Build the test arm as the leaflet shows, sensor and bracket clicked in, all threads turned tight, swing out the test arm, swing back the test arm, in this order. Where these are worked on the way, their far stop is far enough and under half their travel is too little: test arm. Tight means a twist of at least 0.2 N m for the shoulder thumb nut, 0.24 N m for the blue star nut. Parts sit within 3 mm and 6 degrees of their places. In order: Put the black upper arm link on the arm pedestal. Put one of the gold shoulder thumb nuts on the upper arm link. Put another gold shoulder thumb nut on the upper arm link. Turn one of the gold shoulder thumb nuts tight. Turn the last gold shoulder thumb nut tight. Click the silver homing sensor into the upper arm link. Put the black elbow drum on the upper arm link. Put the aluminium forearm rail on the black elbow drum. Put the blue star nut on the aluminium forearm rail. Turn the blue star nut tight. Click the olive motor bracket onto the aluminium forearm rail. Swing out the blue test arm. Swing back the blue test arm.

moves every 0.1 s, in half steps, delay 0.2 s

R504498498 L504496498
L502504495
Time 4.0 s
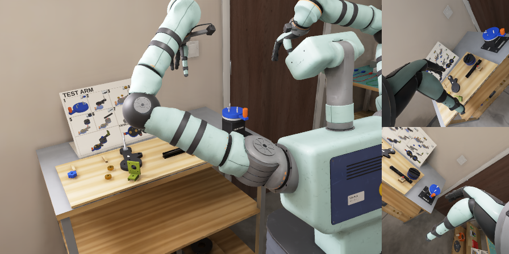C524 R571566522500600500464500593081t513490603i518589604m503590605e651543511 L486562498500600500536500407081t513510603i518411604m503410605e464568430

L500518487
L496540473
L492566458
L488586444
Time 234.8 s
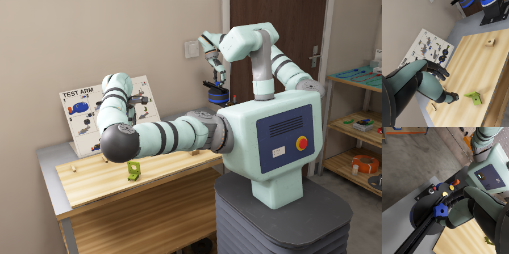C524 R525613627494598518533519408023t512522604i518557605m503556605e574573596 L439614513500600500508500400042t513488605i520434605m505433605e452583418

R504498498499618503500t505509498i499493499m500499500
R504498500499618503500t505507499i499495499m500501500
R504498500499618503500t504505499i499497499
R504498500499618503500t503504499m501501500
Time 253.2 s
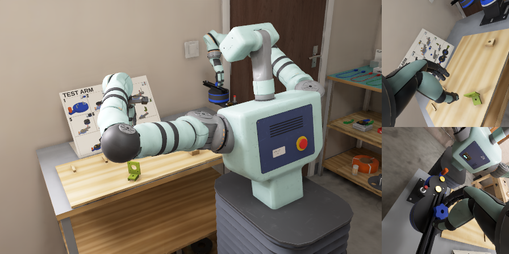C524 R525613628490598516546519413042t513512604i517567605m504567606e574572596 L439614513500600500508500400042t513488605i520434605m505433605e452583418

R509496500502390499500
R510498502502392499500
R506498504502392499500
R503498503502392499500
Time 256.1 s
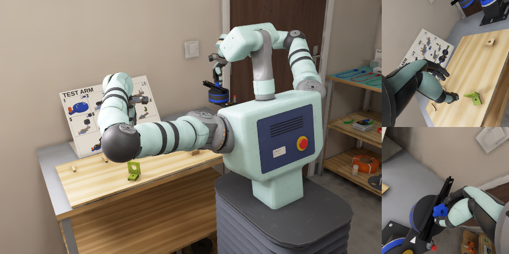C524 R526614628503598481483519597024t512521604i519557605m504558604e600562596 L440614513500600500508500400042t513488605i520434605m505433605e452583418

R503496497500610500500t506512497i499493498m500499500
R503496497500612500500t506508498i499495499m501500500
R503498497499612498500t506505499i499497499m501501500
R504498498499610498500t505503499i499497499m501501500
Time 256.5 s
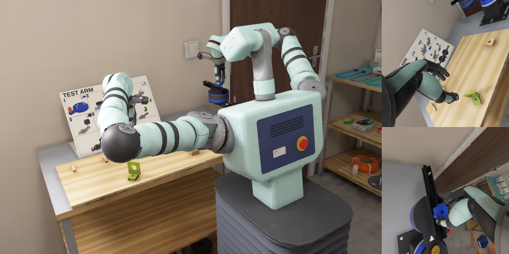C524 R526614628486598486567520572024t510521604i518557605m503557604e587559593 L439614512500600500508500400042t513488605i520434605m505433605e452583418

R502498499500610500500t505502500i499498500
R502498499500610500500t505506499i499495499
R504498498499610498500t505513497i499491498m500497500
R503498497499610498500t505521493i499485495m500494498
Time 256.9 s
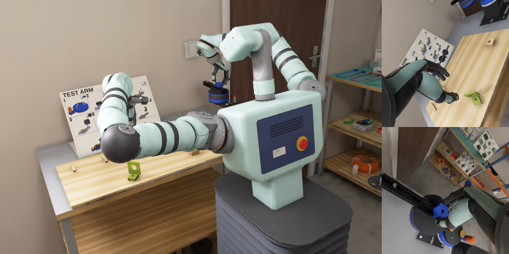C524 R525614627480598500598520499026t512520604i518558605m503558604e575562591 L439614512500600500508500400042t513488605i520434605m505433605e452583418

R501498497500610500500
R504498498500610500500i499484495m501493498
R504498498500612500500t505519495m501494499e518542529
R503498497500610500500t505518495i500485496
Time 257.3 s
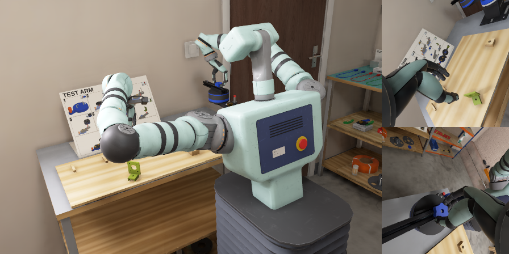C524 R525614627486598513573519434023t512522604i517558605m503557604e571569593 L439614513500600500508500400042t513488605i520434605m505433605e452583418

R504500498500610500500t503516495i500487496m501496499
R504500498500612500500t503513497i500490498m500498500
R504498498499612503500t503509498i499493498m500499500 L504496498
R503498501499610503500t503507499i499495499m500501500
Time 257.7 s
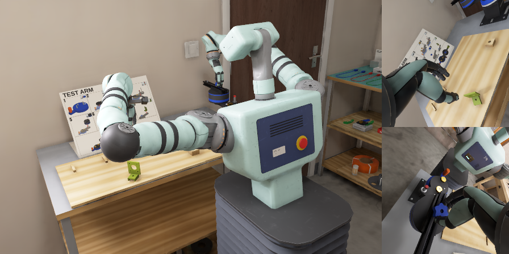C524 R525614627501598520501520402024t513520604i518557605m503555605e581577601 L439614513500600500508500400042t513488605i520434605m505433605e452583418

R503498501499610503500t504506499i499496499
R502498499499612503500
R502498499499612503500t504510498i499494499m501499500
R504498498499610503500t504514497i499491498m501497500
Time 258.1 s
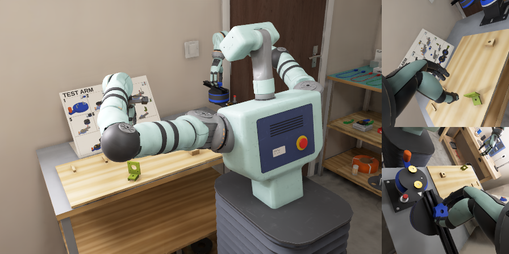C524 R525614628515598513428520434026t512519604i518558605m503557605e597584605 L439614513500600500508500400042t513488605i520434605m505433605e452583418

R504498498499610503500t504516496i500490497
R504498498498610501500
R501498497499586503500t504513497i500491498
R500498496501542502500t504511497i499492498
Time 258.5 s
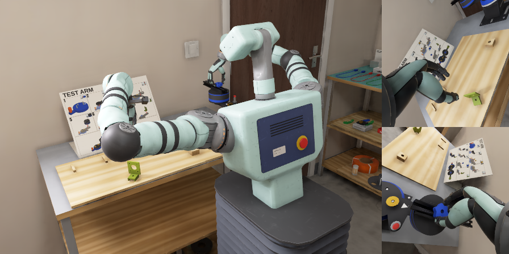C524 R525614628519598498402519509024t512520604i518557605m503557605e607585605 L440614513500600500508500400042t513488605i520434605m505433605e452583418

Rm500498499
R500498496t505509498i499493498
hold
Rt502505499i500496499m500499500
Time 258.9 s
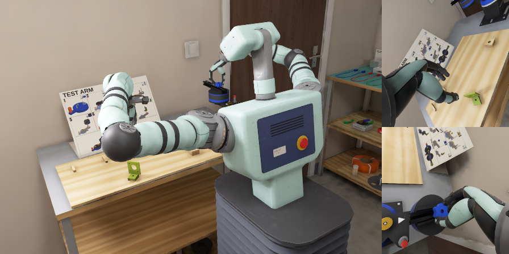C524 R525614628517598493409519537025t512520604i518557605m503557605e608585605 L440614513500600500508500400042t513488605i520434605m505433605e452583418

R500498496500498500500t499500500i501500500m500500501
R500498496500496500500t499499500i500501500m500501500
R502498495500494500500t500499500i500502500m500502500
R502496495500470500500t500498500i500502500m501503500
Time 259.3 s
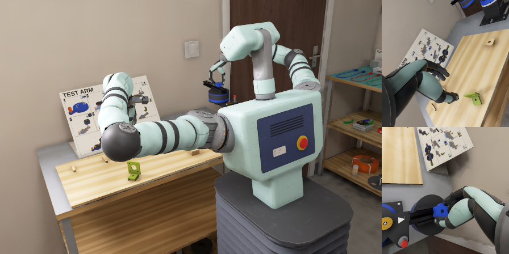C524 R525614628517598493408519535027t512519604i518559605m503557605e608585605 L440614513500600500508500400042t513488605i520434605m505433605e452583418

R501496493500428500500t500497500i500503500m501504500
R501496493500400500500t501493500i500507500m501509500
R502494495500392500500t501495500i500506500m501510500
R502494495500390500500m500506500
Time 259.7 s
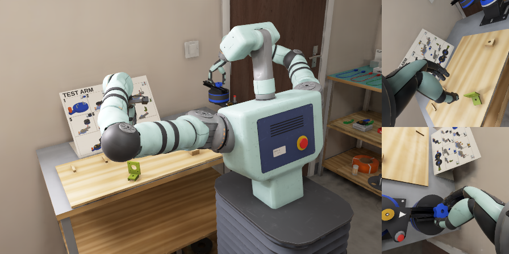C524 R525614628519598500402519500033t512516604i518562605m503561605e605586605 L440614513500600500508500400042t513488605i520434605m505433605e452583418

R503496497500390500500m500501500
R505496496502390499500
R505496496502390499500m500498500
R505498498502390499500
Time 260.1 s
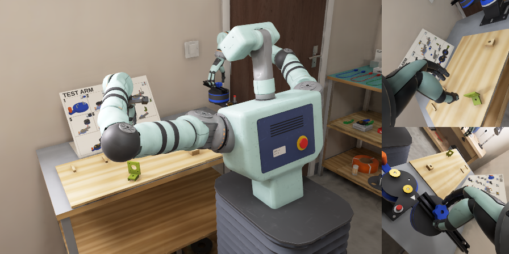C524 R525613627512598514434518427043t513512604i518567605m504568605e592582604 L439614513500600500508500400042t513488605i520434605m505433605e452583418

R505498498502390499500
R506496499502390499500
R506496499502390499500
R506496499504390498500
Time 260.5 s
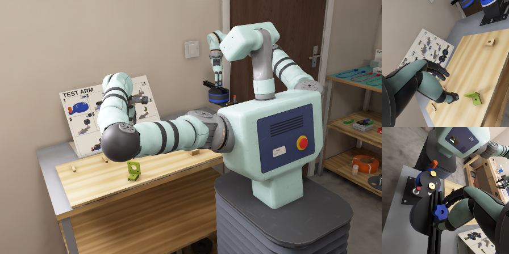C524 R525613628495598518520519404042t513512604i518567605m504567605e577574598 L439614513500600500508500400042t513488605i520434605m505433605e452583418

R507498501504390498500
R508498503504390498500
R508498503502390499500
R507498501502390499500
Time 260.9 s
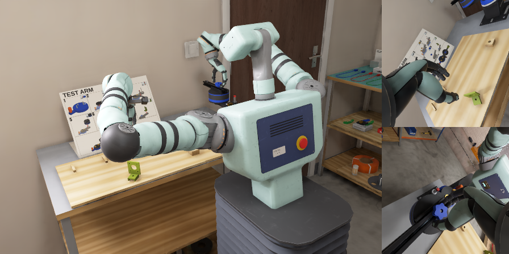C524 R525613628483598510585520450042t513512604i518567605m504567605e571566592 L439614512500600500508500400042t513488605i520434605m505433605e452583418

R505496502502390499500
R503496501502392499500
R501498502500392500500e548490509
R501496502500392500500
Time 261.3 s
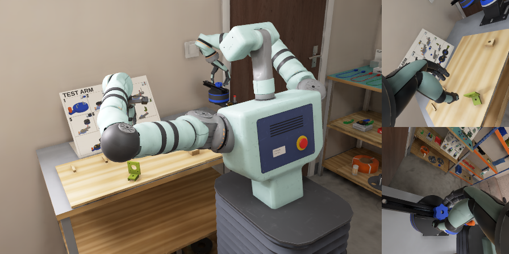C524 R525613628482598494593519530042t513512604i518567605m504567605e578560591 L439614512500600500508500400042t513488605i520434605m505433605e452583418

R501496502501392502500
R500496500501392502500
R502500499500392500500
R502502499498394501500
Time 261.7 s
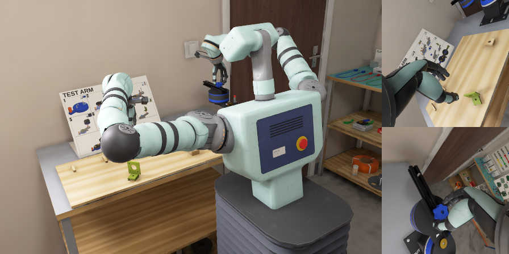C524 R525613628491598484549519585042t513512604i518567605m504567605e592559593 L439614513500600500508500400042t513488605i520434605m505433605e452583418

R500502500499392503500
R500500500499418503500
R503498501499462503500
hold
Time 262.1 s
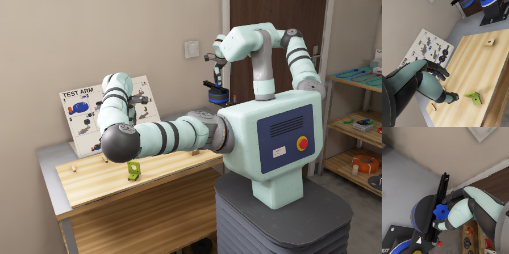C524 R525614628507598482468519593042t513512604i518567605m504567605e603563597 L440614513500600500508500400042t513488605i520434605m505433605e452583418

hold
hold
R504498498t500505500i500495500m500495500
Ri500490500
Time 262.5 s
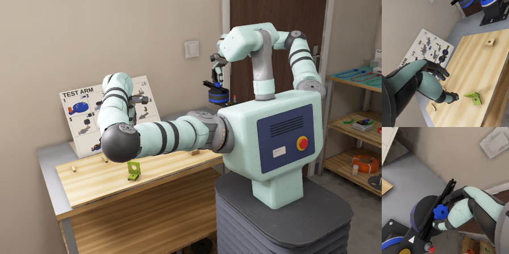C524 R525614628506598482464519591042t513512604i518567605m504567605e604564597 L439614512500600500508500400042t513488605i520434605m505433605e452583418

Rt500505500i500495500m500495500
Rt500504500i500495500m500495500
Rt500499500m500495500
Rt501513498i499491498m500496499
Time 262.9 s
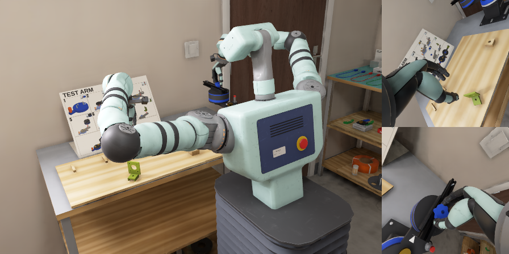C524 R525614628506598482464519591032t513516604i518560605m504561605e604564597 L439614513500600500508500400042t513488605i520434605m505433605e452583418

Rt502527492i499484495m500493497
Rt504536485i499478491m500489495
R504496498500524500500t504532488i499481493m500490496
R504498500499570498500t504529490
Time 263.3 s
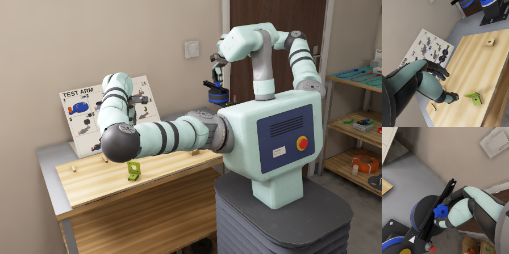C524 R525614628506598482464519591026t512519604i518557605m503559605e604564597 L439614513500600500508500400042t513488605i520434605m505433605e452583418

R504498500499600498500t504527491i499482494m501492498
R504498500500610500500t504525492i499483495m501493499
R505498498500610500500t504523492i499484495m501494498
R505498498500610500500t504521494i498486496m501494499
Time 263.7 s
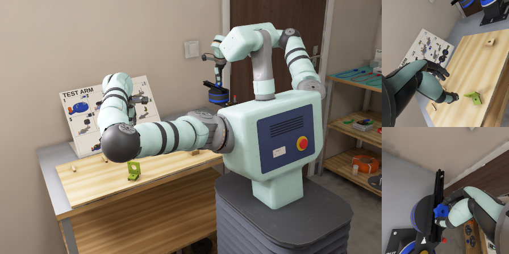C524 R525614628492598482537520591026t511519604i519557605m503558605e594560594 L439614512500600500508500400042t513488605i520434605m505433605e452583418

R505498498499610498500t504517496i498489497m500496499
R505498496499610498500t503514497i499491498m500497500
R505500496500610500500t503511497i499492498m500498499
R505500496500610500500t502510498i499493498
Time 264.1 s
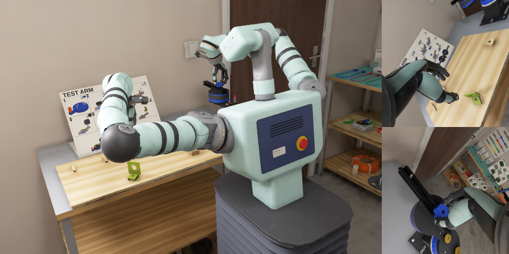C524 R525614628483598492589519542027t512519604i518557605m503558605e580560592 L439614513500600500508500400042t513488605i520434605m505433605e452583418

R504498494498612501500t502511498i499492498m501498499
R502498495498610501500t503518496i499488497m501496499
R502500495500608500500t503527491i499482494m501493498
R502500495500608500500t503528490i499481493m501492497
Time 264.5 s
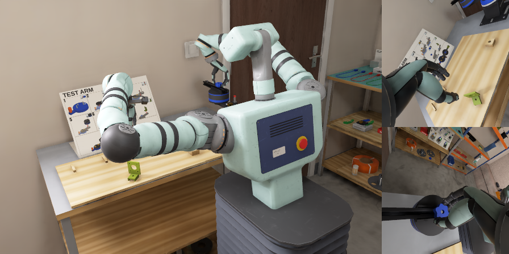C524 R525614628483598509586519452026t513519604i518557605m503558605e571565591 L439614513500600500508500400042t513488605i520434605m505433605e452583418

R502500495500610500500t503526491i498482494m501493498e516544530
R500498496501610502500t503524492i498484494m500494498
R501500497499610503500t503523493i498485495m500495499
R501500497499610503500t503519494i499487496m501496499
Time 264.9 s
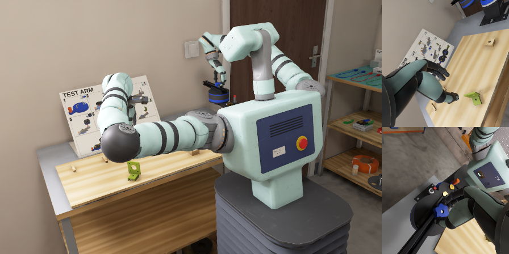C524 R525614628496598519522519404025t512519604i518557605m503557605e575573597 L439614513500600500508500400042t513488605i520434605m505433605e452583418

R501500497500610500500t503516496i499489498m501498500
R499498498501610502500t503514497i499491498m501499500
R500498500501610502500t503513497i499492498
R503498501501610502500i499493498
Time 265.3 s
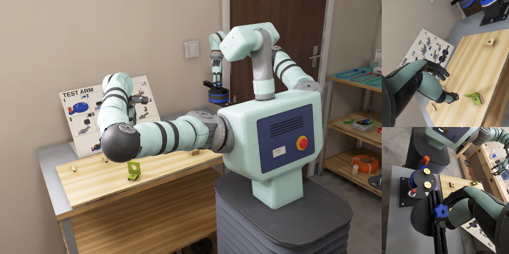C524 R525614627512598516443520420027t512518604i518556605m503557605e589582604 L439614513500600500508500400042t513488605i520434605m505433605e452583418

R501498502501610502500t503515497i499492498
R501498502502610504500t504519495i499488496m500496499
R503498501502610504500t505523493i498485495m500495498
R503498501501610502500t505523493
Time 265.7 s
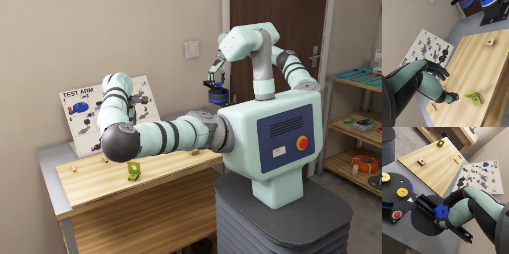C524 R525614628519598502403519489026t511519604i519557605m503558605e603586606 L440614513500600500508500400042t513488605i520434605m505433605e452583418

R503498501501586502500
R502498499501540502500t506524493i499484495m501494499
R502498499500510500500t506521494i499486496m501495499
Rt507522493i499485495
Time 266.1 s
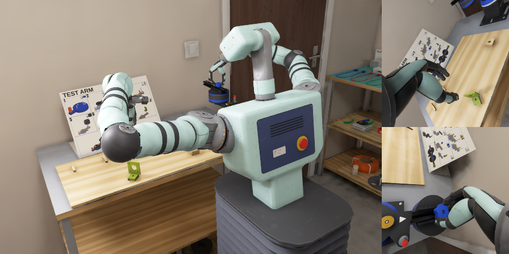C524 R525614627517598493409518536026t510519604i518557605m503558605e608586605 L439614512500600500508500400042t513488605i520434605m505433605e452583418

Rt507520495i499487496
R502498499t507517496i499488497m501496499
Rt507516496i498489497m501497499
Rt507514496i498490497
R502500499t506514497i498491497m500498499
Rt507517496i499489497m500497499
Rt507524493i499485495m500495499
Rt508529490i498482494m501493498
Rt506522494i498486496m500495499
Rt502507499i499495499m500499500
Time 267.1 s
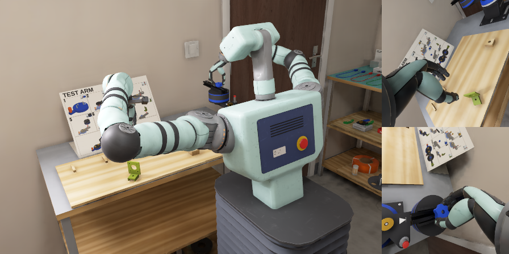C524 R525614628517598493409519536026t511519604i519556605m503557605e608586605 L440614512500600500508500400042t513488605i520434605m505433605e452583418

R500500500500500500500t500499500i500501500m500501500
R502500499500496500500t500498500i500501500m500502500
R502498499502488499500t501499500i500502500m500503500
R502496499502456499500t501498500i500503500m500503500
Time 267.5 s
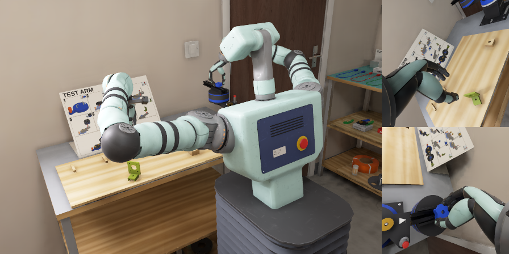C524 R525614628517598493408519535029t510516604i518557605m503558605e608586605 L439614512500600500508500400042t513488605i520434605m505433605e452583418

R503496497500422500500t501495500i500507500m500506500
R503496497500408500500t501495500i500507500m500506500
R503494497500406500500t501497500
R505496496500404500500t501500500m501502500
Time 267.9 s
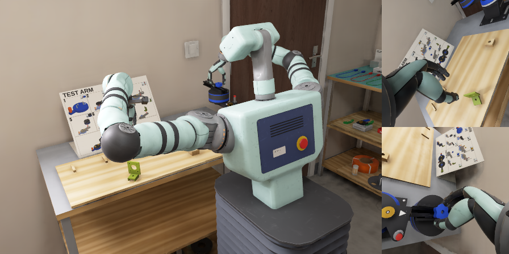C524 R525614628519598503403519487040t511512604i519564605m503564605e604586606 L439614513500600500508500400042t513488605i520434605m505433605e452583418

R504498494500404500500i499501500
R502500495502404499500
R503500497503412501500
R504498498501446502500
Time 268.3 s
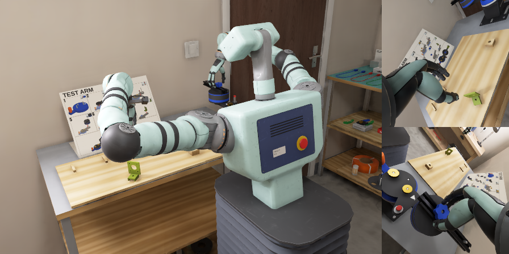C524 R525614627512598514436519425042t512512604i518566605m504566605e593583605 L439614513500600500508500400042t513488605i520434605m505433605e452583418

R504498498500480500500
hold
hold
hold
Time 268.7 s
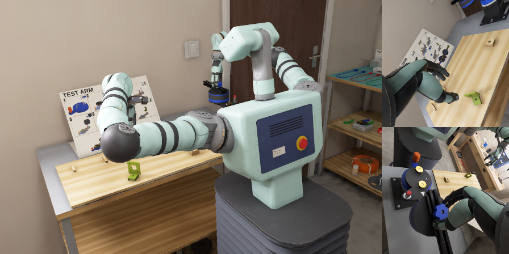C524 R525614627508598516457518412042t512512604i518566605m504566605e589581604 L439614513500600500508500400042t513488605i520434605m505433605e452583418

hold
Rt500505500i500495500m500495500
hold
Rt500505500i500495500
Rt500504500i500495500m500496500
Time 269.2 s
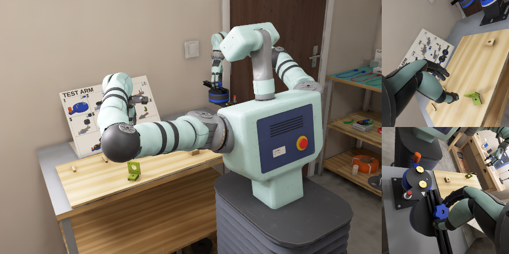C524 R525615627508598517457518412035t512515604i518563605m504563605e589581604 L439614513500600500508500400042t513488605i520434605m505433605e452583418

Rt500504500i500495500m500496500
Rt500504500i500499500m500496500
Rt501507499i500495499m500498500
Rt502523493i500485496m500494498
Rt504536484i499476490m500489495
Ri499476490m500488495
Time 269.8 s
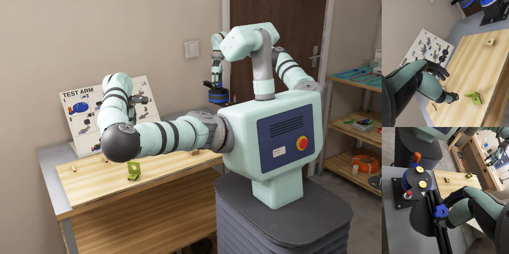C524 R525615627508598517457518412027t513520604i518558605m504559605e589581604 L439614513500600500508500400042t513488605i520434605m505433605e452583418

R504496498502518499500t503533486i500476491m500488496
R502496499502548499500t503531486i502478492
R503496501500568500500t503528489i501481494m501490497
R504496500498576501500t504522493i498485496m501495499
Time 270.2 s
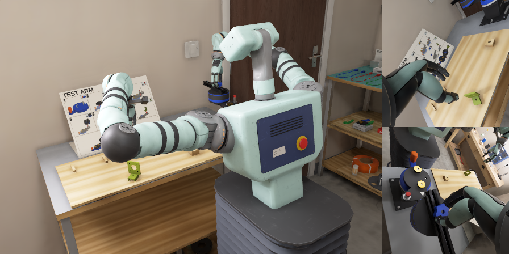C524 R525615628511598516442519421023t511521604i519557605m503556604e592583604 L439614513500600500508500400042t513488605i520434605m505433605e452583418

R504494498500578500500t506515496i497489497m501499500
R504494500501576502500t509510498i497492498m500499500
R503494501501560502500t511507499i498494498m500499500
R502494499501530502500t511505500i498496499m500500501
